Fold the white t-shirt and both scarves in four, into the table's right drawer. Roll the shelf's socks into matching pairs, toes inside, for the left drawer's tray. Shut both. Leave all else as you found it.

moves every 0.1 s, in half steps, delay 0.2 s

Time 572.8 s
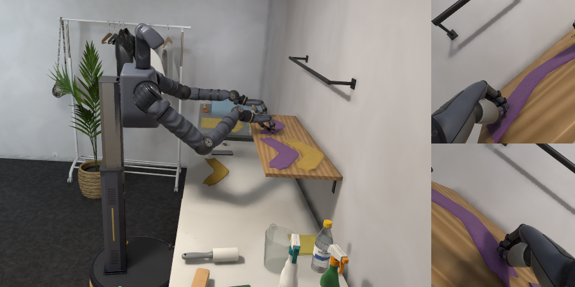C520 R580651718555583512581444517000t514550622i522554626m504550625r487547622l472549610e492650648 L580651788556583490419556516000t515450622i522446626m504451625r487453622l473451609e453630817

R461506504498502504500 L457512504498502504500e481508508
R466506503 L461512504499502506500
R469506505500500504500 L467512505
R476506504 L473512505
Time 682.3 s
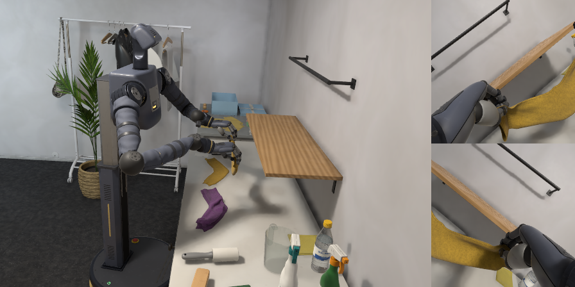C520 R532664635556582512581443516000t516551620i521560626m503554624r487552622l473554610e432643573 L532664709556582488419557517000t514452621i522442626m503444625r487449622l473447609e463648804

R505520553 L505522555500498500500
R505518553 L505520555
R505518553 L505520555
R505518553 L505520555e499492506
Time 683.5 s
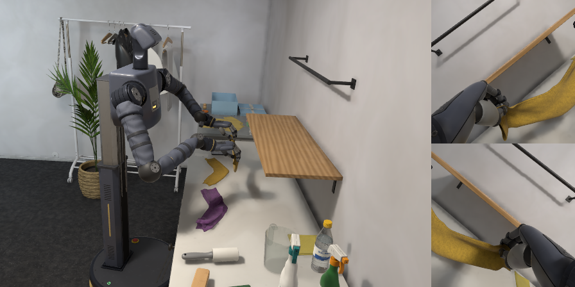C520 R535674668556582511581443517000t516551620i521560626m503554624r487552622l473554610e444661600 L534674742555583489419556516000t514452621i522442626m503444625r487449622l473447609e450624824

R507514555 L506516559
R507512555 L504516559
R507514557 L506514561
R507514557 L506512563
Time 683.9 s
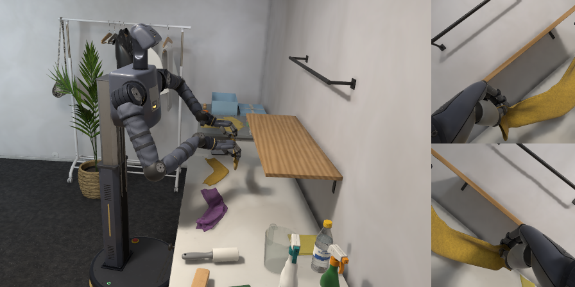C520 R536676679556582511581443517000t516551620i521560626m503554624r487552622l473554610e447665610 L536677753555583489419556516000t514452621i522442626m503444625r487449622l473447609e448616827

R509512557 L506512561
R509510557e503502508 L508512561
R511510557e505500509 L508510563
R511510557e503500510 L510510563
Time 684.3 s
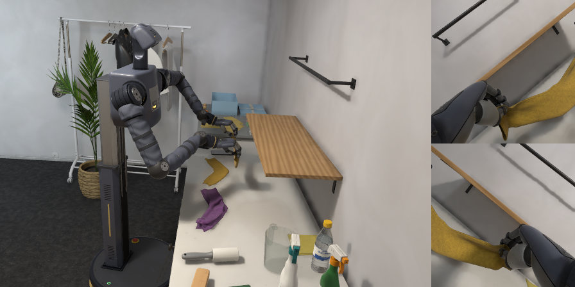C520 R537678691556582511581443517000t516551620i521560626m503554624r487552622l473554610e450667621 L537678765555583489419556516000t514452621i522442626m503444625r487449622l473447609e447609829

R510508559 L510510563
R510508559 L510508565
R512508561 L510506565
R512506561 L512506565500498498500
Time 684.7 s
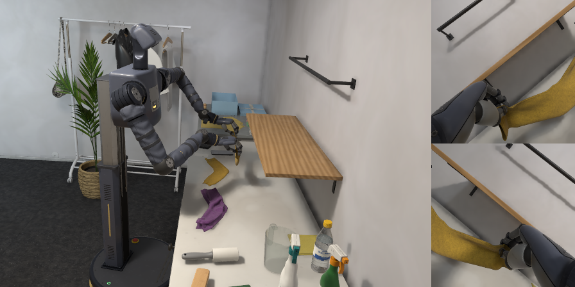C520 R540679703556582511581443517000t516551620i521560626m503554624r487552622l473554610e454667632 L540680777555583489419556516000t514452621i522442626m503444625r487449622l473447609e447603829

R512504559 L514504566
R510506543 L509504549
R506504521
hold
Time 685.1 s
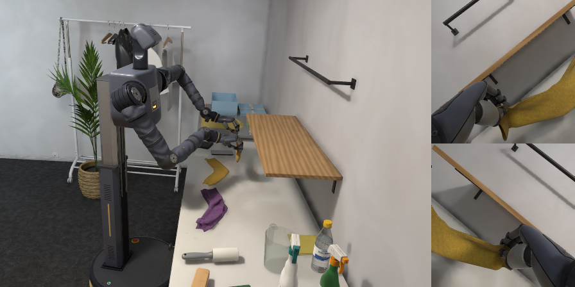C520 R542680715556582511581443517000t516551620i521560626m503554624r487552622l473554610e456665643 L542680790556583490419556516000t514452621i522442626m503444625r487449622l473447609e448600830

L501502506
hold
R502506504
hold
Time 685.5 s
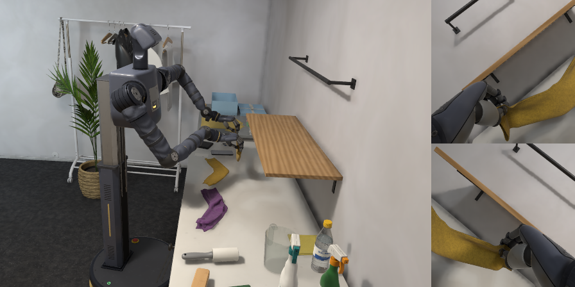C520 R542680716556582511581443517000t516551620i521560626m503554624r487552622l473554610e456665643 L542680791556583490419557516000t514452621i522442626m503444625r487449622l473447609e448600830

R502506504
R502508502e496504457 L501502506
L502500504
L501502506
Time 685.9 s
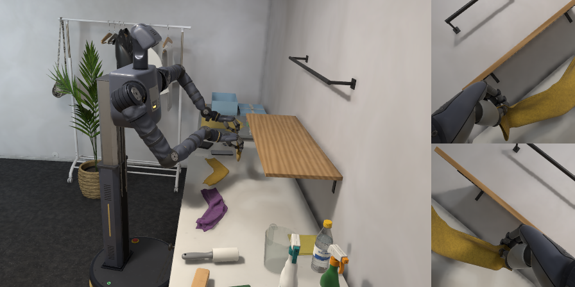C520 R542680717556582511581443517000t516551620i521560626m503554624r487552622l473554610e456665643 L542680791556583490419556516000t514452621i522442626m503444625r487449622l473447609e448600830

hold
L501504508
hold
hold
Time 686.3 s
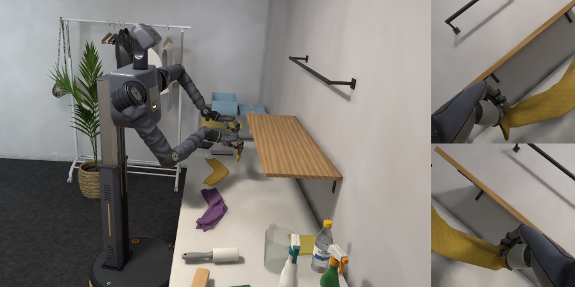C520 R542680716556582511581443517000t516551620i521560626m503554624r487552622l473554610e456665642 L542680791556583490419556516000t514452621i522442626m503444625r487449622l473447609e448600830

hold
hold
hold
R508518505e502500456 L507518509
R514532505e511494453 L513530509
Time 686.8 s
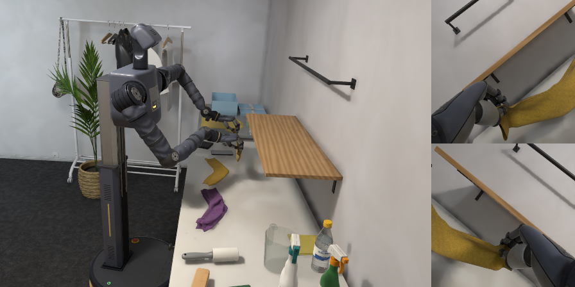C520 R542680716556582511581443517000t516551620i521560626m503554624r487552622l473554610e456665642 L542680791556583490419556516000t514452621i522442626m503444625r487449622l473447609e448600830

R516538504e504498456 L515536508
R512536503 L511534507
R508534503 L507534509
R502532502 L503532508
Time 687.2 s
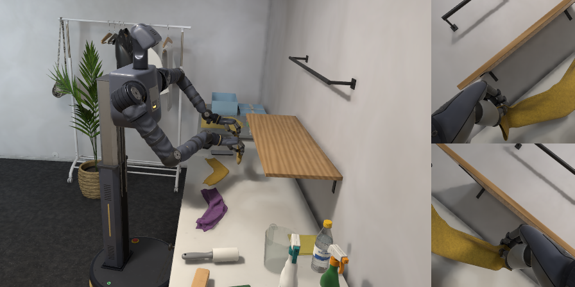C520 R544687716556582511581443517000t516551620i521560626m503554624r487552622l473554610e459663642 L544686791555583490419556516000t514452621i522442626m503444625r487449622l473447609e447608829

R500532504 L499532508
R496532504 L497530508
R492530503 L491532507
R486530503 L485530507
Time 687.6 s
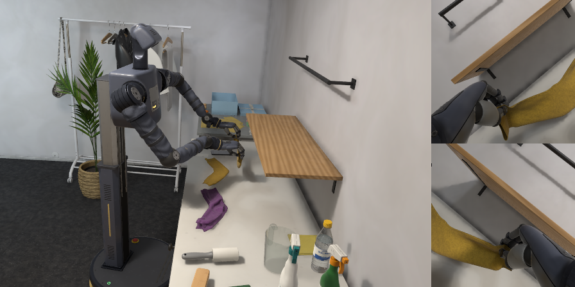C520 R544692717556582511581443517000t516551620i521560626m503554624r487552622l473554610e457665643 L544692791556583490419556516000t514452621i522442626m503444625r487449622l473447609e446614828

R482530502 L481530506
R478530502 L479528508
R478528502 L479530508e500492502
R480528504 L481530506
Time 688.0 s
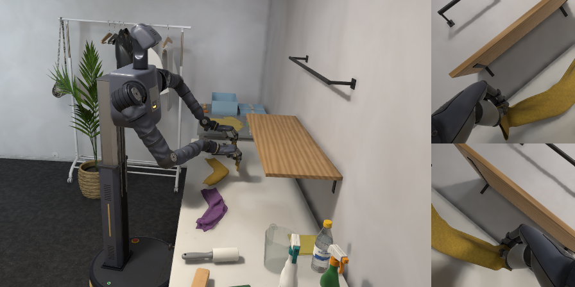C520 R540698716556582511581443517000t516551620i521560626m503554624r487552622l473554610e453667642 L540697791556582490419557516000t514452621i522442626m503444625r487449622l473447609e445617828

R480530502 L481530506
R478530502500500500500 L477532506498502498500
R476530504502500498500e476514455 L475530506
R476528504 L475528506
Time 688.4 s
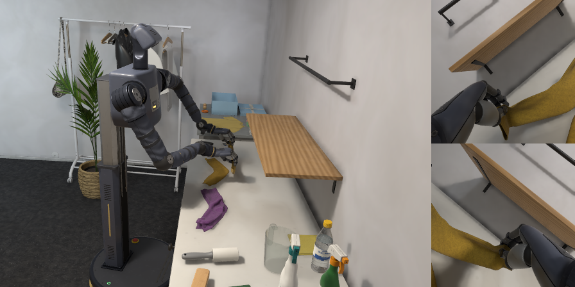C520 R535703716556582511581443517000t516551620i521560626m503554624r487552622l473554610e449669642 L535703791556582489419557516000t514452621i522442626m503444625r487449622l473447609e445619827

R474530501 L475530506500500498500
R474530501500500498500 L474532503
R472532503 L474530503498500498500
R472530503 L473530505
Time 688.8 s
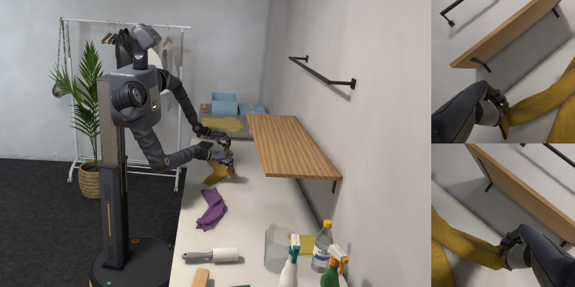C520 R529708716557581512580442516000t516551620i521560626m503554624r487552622l473554610e445671641 L529708791557582489420558516000t514452621i522442626m503444625r487449622l473447609e443621827

R472528503500500498500 L471530505500500498500
R472528503 L472530503500500496500
R472526501 L474528503
R474526501500500498500 L475526506498500498500
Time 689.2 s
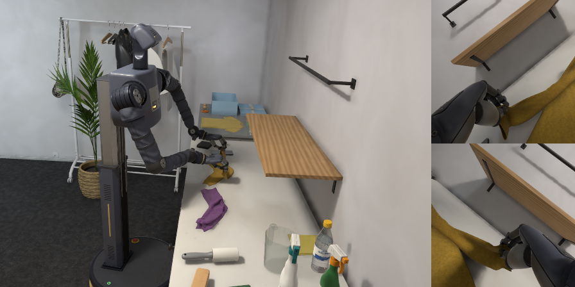C520 R522714716558581512579441516000t516551620i521560626m503554624r487552622l473554610e440673640 L522713791558581489421559516000t514452621i522442626m503444625r487449622l473447609e441624826

R476524504 L476526504498500498500
R476524504e482506462 L476526504
R478522502500500498500 L478524504500500498500
R478522502 L480522504
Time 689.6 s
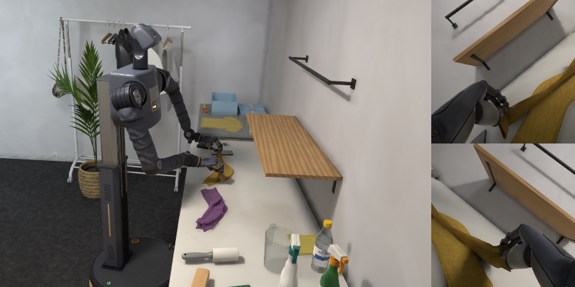C520 R517718716559580512578440516000t516551620i521560626m503554624r487552622l473554610e437675640 L516717791559580488421560516000t514452621i522442626m503444625r487449622l473447609e439627825

R480522502500500498500 L480520504498500498500
R480520502 L480520504498500496500
R480518502500502498500 L482520504
R482518502 L482520504
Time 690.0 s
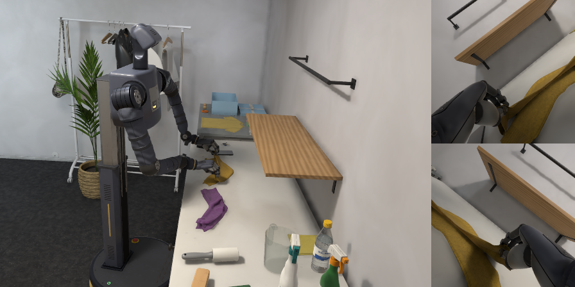C520 R512721716560579513577439516000t516551620i521560626m503554624r487552622l473554610e434675640 L511720791560579488423561516000t514452621i522442626m503444625r487449622l473447609e438629824

R482518504500500498500 L484520502498500498500
R484516502 L484520502498500496500
R484516502500500498500 L483518504
R484514502500500496500 L483516504500500498500
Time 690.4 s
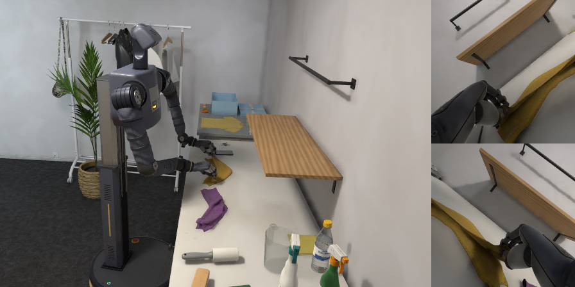C520 R508724716561578512576438516000t516551620i521560626m503554624r487552622l473554610e432676640 L507723791562578488424563515000t514452621i522442626m503444625r487449622l473447609e436632823

R484514502 L485516505498500496500
R486514503500500498500 L485516505
R492510503 L492512503
hold
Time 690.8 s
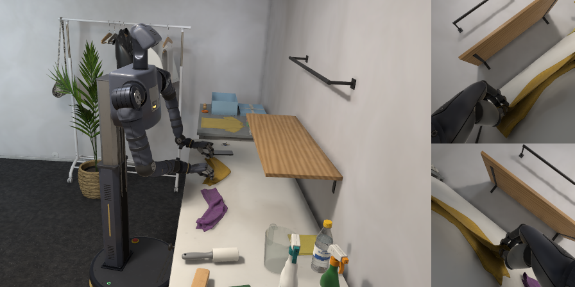C520 R504726716563577513575436516000t516551620i521560626m503554624r487552622l473554610e430677640 L504725791563576487425564515000t514452621i522442626m503444625r487449622l473447609e435634822

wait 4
R502504500
hold
hold
hold
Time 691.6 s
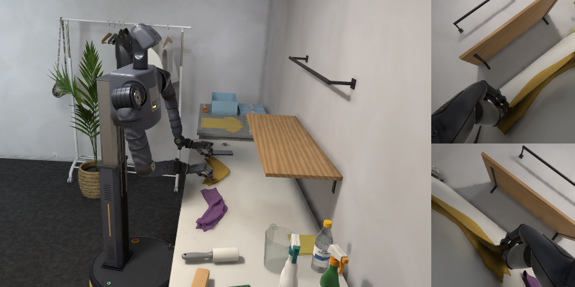C520 R504726716563577513575436516000t516551620i521560626m503554624r487552622l473554610e429677640 L503725791563577487425564515000t514452621i522442626m503444625r487449622l473447609e434634822

L502508504
Rt505527482i498475489m501491495 Lt507470481i498525489m502510495r500499500
R500504504t502512494i499484494m501496498r500502500l500502500 L502506502t504485493i498516494m501506498r500497500l499498500
Rt499491503i499496499m501503501r500507500l500506500 Lt502506502i499503499m501499500r500492500l500494500
R502502504t498483505i498500500m501506502r500508500l499507500 Lt502514503i500499499m500497500r500492500
Rt498481505m501507502l500506500 L502506504t502516503m500497500l500494500
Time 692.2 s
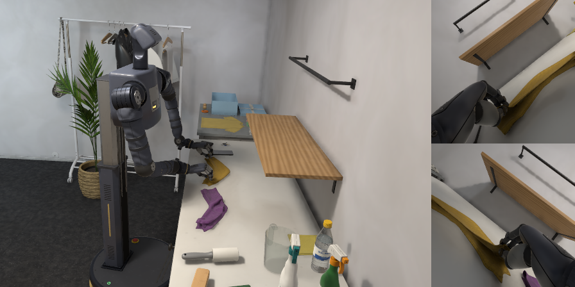C520 R504726716563577513575436516000t517551620i523560626m503554624r487553622l473555610e429677640 L504725791563577487425564515000t513452621i521442626m504443625r487447622l472446609e434634822

Rt498482504m500505501 Lt501514503i500498500l500496500
Rt500494501m500502500 Lt500505501
Rt500501500m500500499 Lt500499500
Rt501501499i500503500m500501500r500502500l500503500 L502506502t500499499i500498500m500498500r500497500l500497500
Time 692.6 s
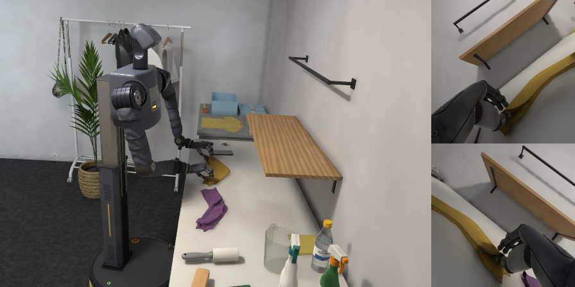C520 R504725716563577513575436516014t514531625i521559626m504561626r487560622l473562610e429677640 L504725791563577487425564515013t515468625i521441625m504440625r487440622l473439609e434634822

R500504504m500502500 L502504502
Ri500502500
hold
Rt500497500i500503500m500503500r500503500l499502500 Lt500503500i500497500m500497500r500497500l500497500
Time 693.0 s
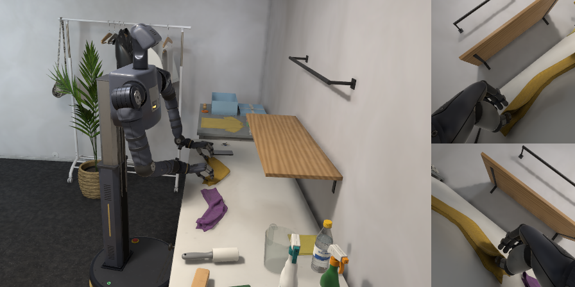C520 R504725716563577513575436516016t515531624i521562626m504562626r487562622l473565610e429677640 L504725790563577487425564515015t515468624i521438625m504438625r487437622l473435609e435634822

R502504504
Ri500502500 L500506502r500498500
R502504502
Rt500497500i500502500m500502500r500503500l500503500 L502506504500500500500t500503500i500497500m500497500r500498500l500498500
R500502502500500502500 L500504504500500502500
R496502504500500504500t500495500i500505500m500505500r500505500l500505500 L498504502502500502500t500505500i500495500m500495500r500495500l500495500
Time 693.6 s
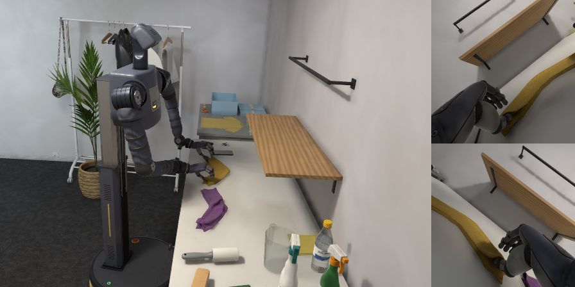C520 R504725716563577513575436516021t515529624i521565626m504565626r487565622l472567610e429677640 L504725790563577487425564515020t515471624i521436625m504436625r487435622l473433609e434634822

R491502505500500504500t500497500 L494504501502500504500
R489504505497500506500t500495500i500505500m500505500r500505500l500505500 L490504503500500504500t500505500i500495500m500495500r500495500l500495500
R488504503497500506500 L486504503500500504500
R487502505500500504500t500495500i500505500m500505500r500505500l500505500 L486504503502500504500t500505500i500495500m500495500r500495500l500495500
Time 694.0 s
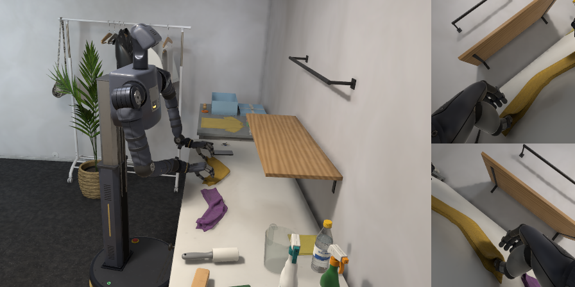C520 R502725717561578513577438516030t515524624i521569626m504570626r487570622l472572610e428677639 L502724790561578488423562516030t515475624i521431625m504431625r487430622l473428609e435632823

R488502503500500504500 L490502501502500504500
R490500503497500506500t500496500i500504500m500504500r500504499l500504500 L492502503499500506500t500504500i500496500m500496500r500496500l500496500
R494498503497500508500 L494500501499500506500
R498492504499500508500r500501500 L498496504501500508500
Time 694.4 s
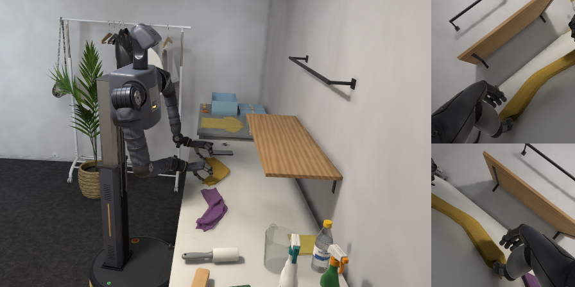C520 R499724717558581512579441516040t515520624i521574626m504575626r487575622l472577610e426677639 L499724790558580489421559516040t515480624i521425625m504425625r487425622l473423609e435629825

R502484504499500508500e498500458 L502486504501500510500
R502476504497500510500 L502478502501500510500
R502470504497500512500 L502472502503500510500
R502466502497500512500t501504500i500497500m500498500r500497500l500497500 L502466502503502510500t500496500i500502500m501501500r500503500l500503500
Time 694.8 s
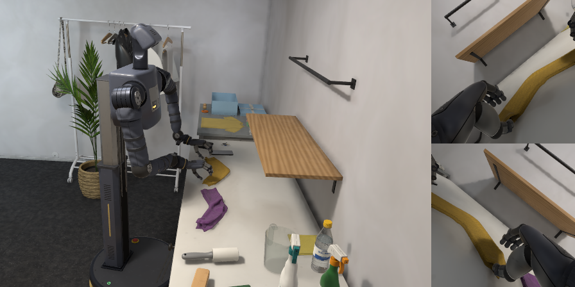C520 R499721717553584511582446517044t515517624i521576626m504576626r487577622l472579610e427677637 L498721790553584489417554516044t515482624i521424625m504424625r487423622l473421609e437622827

R504464502497500510500t501514498i500492499m500496499 L504464502501502510500t501484498i500508499m501504499
R510462503497500510500t500505500i500494500m500494500r500495500l500494500 L510464501501500510500t500495500i500505500m500505500r500505500l500506500
R518460504497502512500t500504500i500495500m500495500r500494500l500496500 L516462500501500510500t500497500i500505500r500506500
R526456503497502512500t500507501i500490500m500488500r500488500l500489500e519494468 L524456498501500510500t499495501i500510500m500511500r500513500l499511500
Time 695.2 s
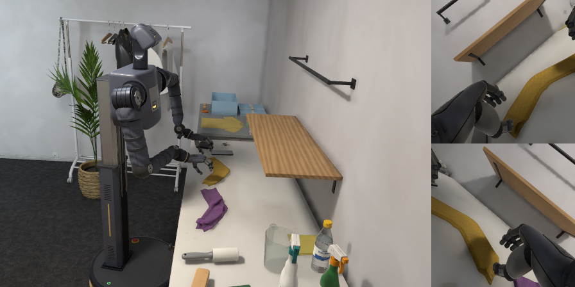C520 R499713717546588509586453518033t515525624i521571625m504574625r487574622l472576610e427677637 L499712789546588491413547518032t515474623i521428625m504426625r487426622l473424609e441610830

R530452501497500512500t500505499i500496499m500499499r500493500l500494500e527492466 L532450497501500510500t500493501i500510500m500511500r500508500l499510500
R536446501497500512500t501518495i499490497m500496498r500494500l500493500e529492471 L539446496501500510500t501491498i500505499m500503499r500504500l500505500
R542444500499500512500t500503500i500495500m500495500r500494500l500495499e533490475 L543444494501500510500t500499500i500502500m500502500r500504500l500503500
R534456501499500508500t499499501i500499501m500497501l500494500 L535456495501500508500t500498500i500504500m500504500r500506500l500506500
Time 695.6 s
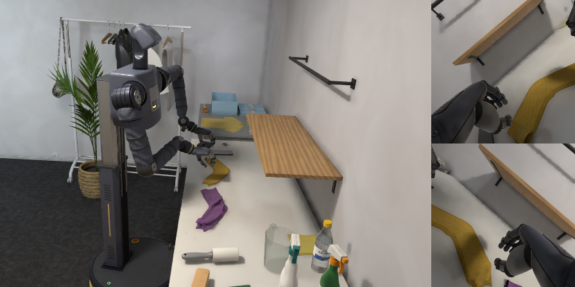C520 R504702717538592507590461519019t515531624i521563625m504566625r487564622l472567610e435675639 L504702788538592493410539518017t515469624i521438625m504437625r487437622l472435609e447596830

R518480502t499495503i500500502m500497501r500494500l500494500 L516480500t499501501i500503501m500503501l500506500
Rt500501501i500496500m500495500r500494500l500495500 Lt500498500i500504500m500504500r500506499l500506500
Ri500495500r500494500l500494500 Lt500497500i500505500m500505500r500506500l500506500
Rt500505500i500494500m500495500r500494499l500494500 Lt500496500i500505500r500506500l500506500
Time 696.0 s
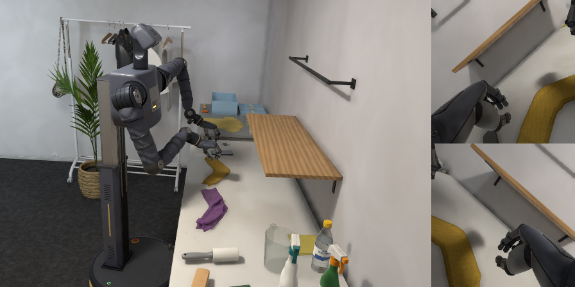C520 R509694716534594507592466519014t515533624i521561626m504563625r487558622l472560610e439674640 L509694786533594494408534519012t515467624i521441625m504439625r487442622l472440609e450589829

Rt500505500i500495500m500495500l500495500 Li500505500m500505500
Rt500505500i500495500m500495500 Lt500496500i500505500m500505500
Rt500505500i500496500m500495500 Lt500496500i500504500m500505500r500501500
R502506504t500507498i500496499m500498499 L501504506t500496500m500504500
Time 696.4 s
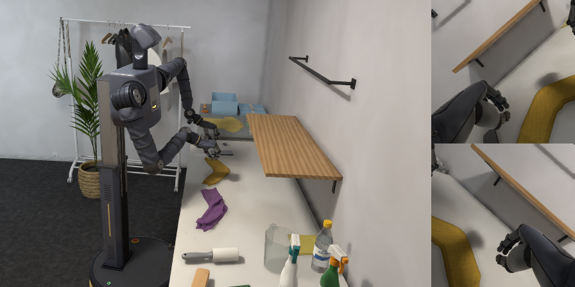C520 R509694716534594507592465519001t515538625i521554626m504556625r487551621l472554609e439674640 L509694786533594494408534518003t515463624i521446626m504444625r487448622l472446610e450590829

Rt503525489i499486494m500493497 Lt500496500
Rt506539477i498477488m501489494 Lt501490497i499507498m500503499
Rt505531483i498481491m501492496 Lt503473487i498516493m501507496
R502506502t503520490i498486494m500495498 Lt504470485i498518492m501509496
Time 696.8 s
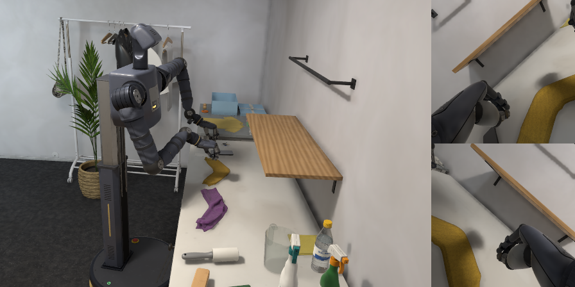C520 R509694716534594507592465519000t514545623i522551626m504551624r487551621l472553609e439674640 L509694787533594494408534518000t515460624i521448626m504449625r487449622l472447609e450590829

R502514502t502510495i499490496m499498499e492514461 L502512504t503480491i499513494m500505497e502502498
R502530502t501502498i500495498m499500500e492528461 L502528504t502490496i500508497m500503499e502518498
R502544502t501497500i500498500m500501501e490542463 L501544506t501500499i500503499m499500500e502534500
R502554504t500498500e488546463 L501554506t500502500i501503499e500544500
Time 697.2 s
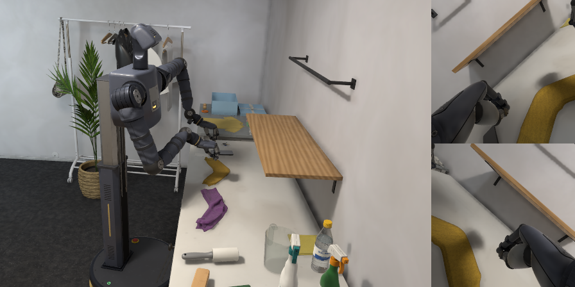C520 R509696716534594507592465519000t514547622i522552626m503551624r487551621l472553609e439676640 L509696786533594494408534519000t514455623i521449626m504451624r487449622l472447609e450592829

R502556504e488546463 L502554504e500546500
R502550502e488544463 L502548504e500538500
R502542502e490544463 L501542506e502530498
R500542502e492544463 L501542506m501500500e504530498
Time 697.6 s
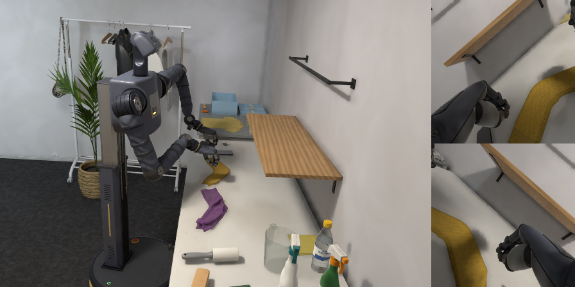C520 R509706716534594507592465519000t514543623i522552626m503552625r487551621l472553609e439685640 L509706786533594494408534519000t514458623i522449626m503451625r487449622l472447609e449603829

R502538504e491544465 L502538504e506524499
R502526504e493536465 L502524504e508510497
Rm500499499e493520465 Lt500498499
hold
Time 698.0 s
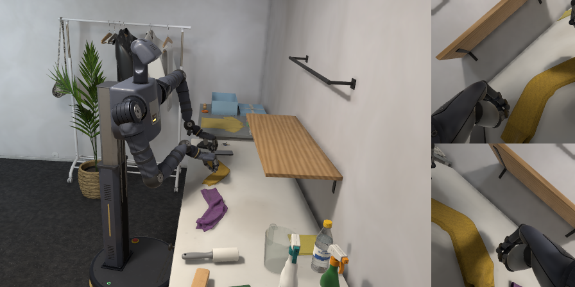C520 R509714716534594507592465519000t514543623i522551626m503552625r487551621l472553609e439693640 L509714786534594494408534518000t514458623i522449626m504451625r487449622l472447609e450610829

Ri499498499 Li499502499
Rt501502500
hold
R500506478 L502504482
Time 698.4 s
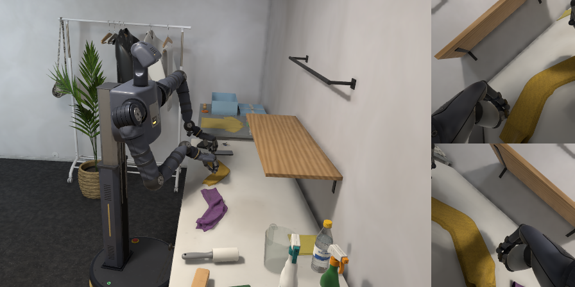C520 R509714716534594507592465519000t513543623i522551626m503551625r487551621l472553609e439694640 L509714786534594494408534518000t515458623i522449626m504451625r487449622l472447609e450610829

R499506432500498500500 L500504438498498498500
R498504397500496498500 L499502403498496496500
R499502389500494498500e468484350 L498502395
R498502395500494498500e468472354 L498502401500498498500
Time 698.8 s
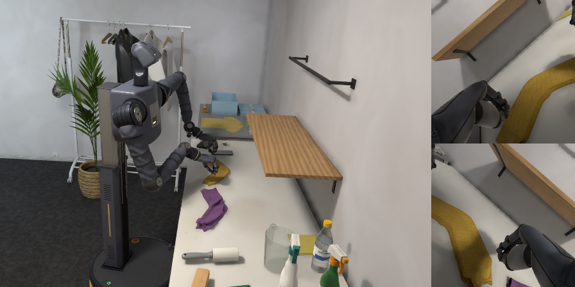C520 R509715707534594507592465520000t514543623i522552626m503551625r487551621l472553609e436694628 L509714777534594493408535517000t515458623i521449626m504451625r487449622l472447609e448617830

R500504401500496498500e461464360 L499504407500498496500
R499506405500496498500e457456365 L499504409498496496500
R499504405502496498500e454448371 L499504409i500503499
R499504405502496498500e452440377 L499504411500498498500t501498500
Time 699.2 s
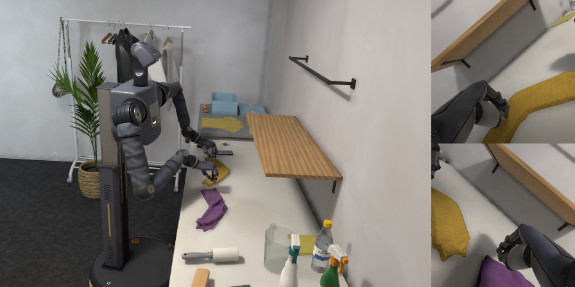C520 R508714684535593509590463523000t514543623i522552626m503551625r487551621l472553609e431689605 L508714755536593495408537515000t515458623i521449626m504451625r487449622l472447609e442638828

R499504409500496498500e451434385 L500504414500498496500
R500504416e452430395 L500504418498496496500
R500504420500498498500e449426403 L500504422498496496500
R500504422500496498500 L499504426
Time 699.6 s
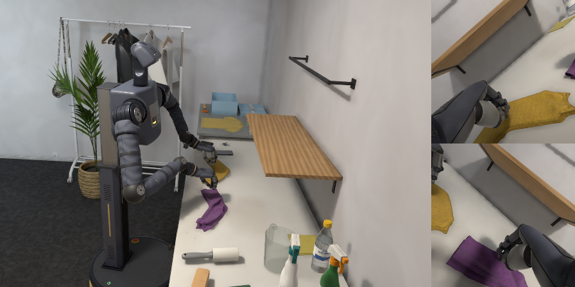C520 R507714663537592511589462526000t514543623i522552626m503551625r487551621l472553609e425679587 L508714735538592495409538513000t515458623i522449626m504450625r487449622l472447609e440661818

R499502424500496498500 L499504428500498498500e509602402
R501502426500496498500 L501504432498496496500e512592399
R501504430502496498500 L500506436498496496500e510584398
R500504436502496498500 L500506440e508574398
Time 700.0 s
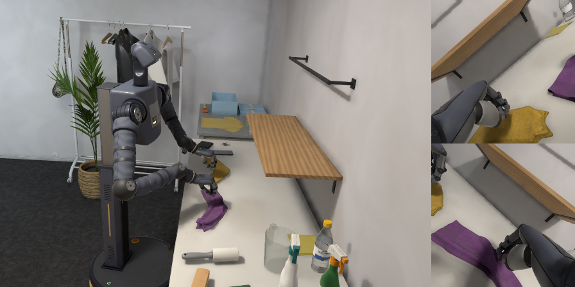C520 R507714646538592512587460528000t514543623i522552626m503551625r487551621l472553609e418667574 L507714718540592496409540511000t515458623i522449626m504450625r487449622l472447609e440677804

R500504440500496498500 L500506442500496498500e508566398
R502502442500496496500 L499506446e508558400
R503502446 L499506448498496496500e507550404
R503502452500498498500 L499506452
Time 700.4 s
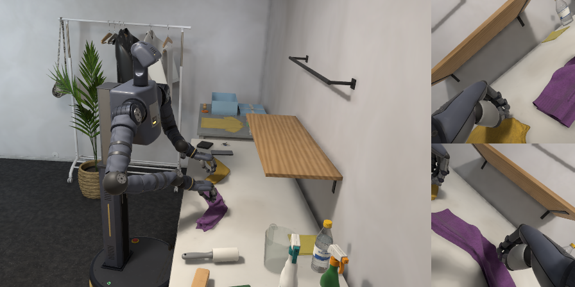C520 R506715632539591514586458531000t514543623i522552626m503551625r487551621l472553609e412657566 L507714705542591497410542508000t515458623i522449626m504450625r487449622l472447609e441687790

R504502456500496496500 L500504458498496498500
R506502460500496496500 L502504462500496498500
R507502465500496498500i500497499 L500506464500498498500
R507502469502496498500 L499506468500498498500
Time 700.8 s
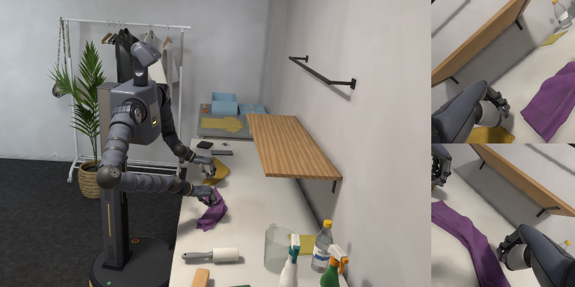C520 R506715621541590516584456533000t514543623i522552626m503551625r487551621l472553609e408651563 L507714694544590497410544505000t515458623i522449626m504450625r487449622l472447609e441692778

R507500473502496496500 L501506472498496498500
R504502478500496496500 L500506476498496498500
R504502482500496498500 L500506480500496496500
R505502486500496498500 L500506484
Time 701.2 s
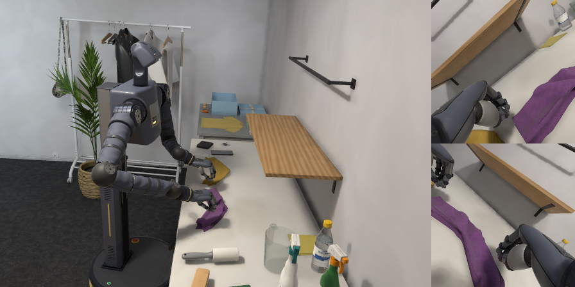C520 R506715613542589519582454535000t514543623i522551626m503551625r487551621l472553609e405649562 L507714687545589498411545503000t515458623i522449626m504450625r487449622l472447609e441695770

R507502489500496498500 L501506488498498498500
R505504494500496498500 L501508494498496498500
R504502498500496498500 L500508498
R504508502 L500512500500498498500t501497500i499503499e508508459
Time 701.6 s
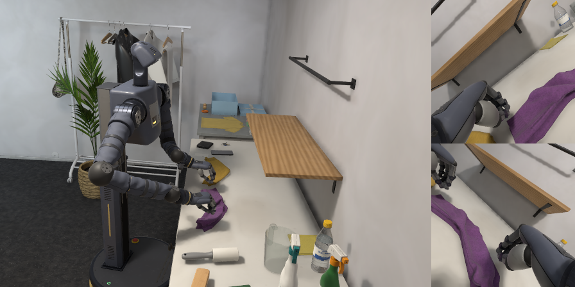C520 R505716609543588520580453537000t514543623i522551626m503551625r487551621l472553609e403649563 L507715683547588499412547501000t515458623i522449626m504450625r487449622l472447609e440696766

R506516505 L500518502
R506526505 L502528504
R504534504 L502538504t500498499
R504538504 L500540504
